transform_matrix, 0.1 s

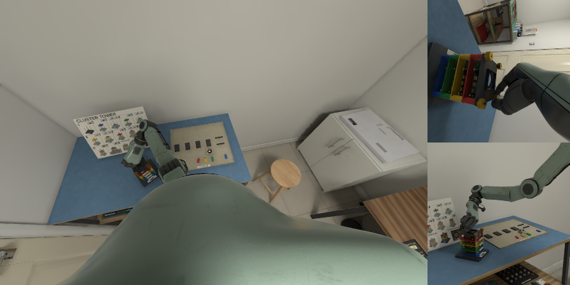R 545 408 156, 13 71 -70, -98 18 0, 0, tips 20 43 148, 25 72 150, 8 52 86, -13 48 76. Base. Camera 98 -14 941, 52 -11 -85, -20 -98 0
matrix: -0.131 -0.983 0.129 0.545 -0.684 0.183 0.706 0.408 -0.717 0.004 -0.697 0.156; gripper: 0.000; thumb: 0.020 0.043 0.148; index: 0.025 0.072 0.150; middle: 0.008 0.052 0.086; ring: -0.013 0.048 0.076
base: 0.000 0.000 0.000

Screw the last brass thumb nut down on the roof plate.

matrix: -0.229 -0.944 0.236 0.543 -0.658 0.329 0.677 0.409 -0.717 -0.001 -0.697 0.156; thumb: 0.023 0.072 0.136; index: 0.026 0.044 0.138; middle: 0.008 0.052 0.082; ring: -0.013 0.048 0.074
